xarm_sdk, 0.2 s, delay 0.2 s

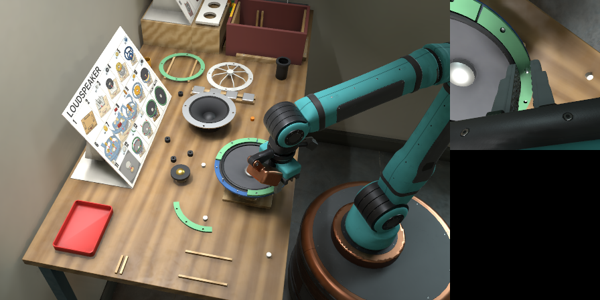R 429 221 928, 0 0 -100, -70 71 0, 15. Base. Camera 448 965 1848, 11 -67 -73, -98 -18 3
arm.set_servo_cartesian([428.6, 221.0, 928.4, -179.9, 0.3, -135.2])
arm.set_gripper_position(118)
base.move(0.0, 0.0, 0.0)

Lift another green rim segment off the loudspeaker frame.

arm.set_servo_cartesian([428.7, 220.9, 934.3, -179.7, 0.2, -135.2])
arm.set_gripper_position(1)
